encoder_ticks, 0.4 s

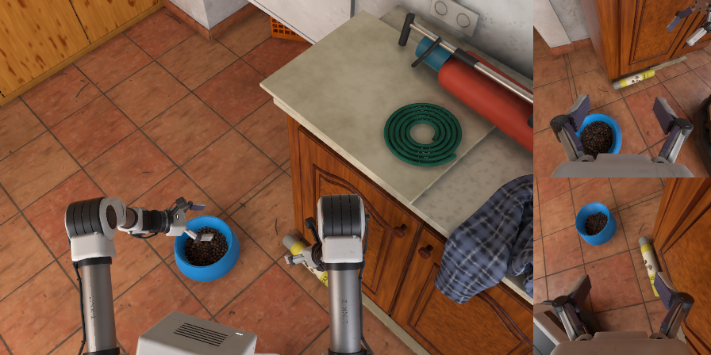R joints 126 -2 121 130 -35 23, 544 -146 368, 42 44 -79, 53 -83 -17, 96. L joints 117 10 95 85 -52 26, 624 142 404, 29 -79 -54, -94 -34 -1, 96. Torso joints 147. Camera -119 -188 1807, 54 9 -84, 5 -100 -8
3477,2028,3424,3532,1647,2312,96,3384,2163,3131,3011,1460,2342,96,147

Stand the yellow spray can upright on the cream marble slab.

3488,2027,3428,3523,1651,2323,96,3393,2163,3134,3005,1461,2349,96,127
